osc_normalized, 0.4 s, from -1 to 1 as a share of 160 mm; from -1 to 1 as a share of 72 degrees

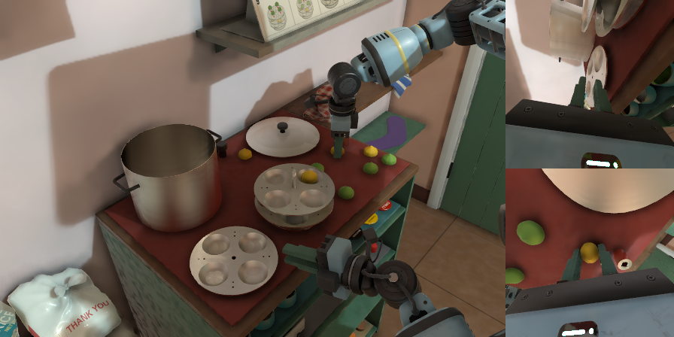R 413 -481 26, 0 0 -100, 17 -99 0, 31. L 436 -48 62, 95 -23 -19, -18 5 -98, 16. Base. Camera 305 495 699, 28 -75 -60, -95 -32 -4

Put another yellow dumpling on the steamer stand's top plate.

[0.127, 0.230, 0.236, -0.001, -0.002, -0.001, 0.46, 0.000, 0.000, 0.000, 0.000, 0.000, 0.000, 0.71, 0.000, 0.000, 0.000]
